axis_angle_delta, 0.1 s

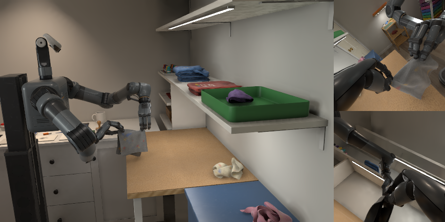R 407 -30 1012, 91 26 -31, 30 8 95, 0, tips 15 39 124, 24 49 124, 6 52 125, -13 48 121. L 529 -24 1013, 0 2 -100, 5 100 2, 0, tips 19 -59 116, 25 -65 123, 6 -43 123, -13 -53 121. Base. Camera 427 -1634 1463, 14 97 -22, 99 -15 -4

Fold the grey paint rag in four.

right position: 0.0 0.0 0.0; thumb: 0.7 3.5 -1.6; index: -0.2 -1.9 -0.9; middle: 0.0 -1.0 -0.6; ring: 0.0 0.0 0.0
left position: 0.0 0.0 0.0; thumb: 0.1 -0.8 -0.5; index: -0.1 1.0 -0.3; middle: 0.0 0.5 -0.3; ring: 0.0 0.0 0.0
base: 0.0 0.0 0.0
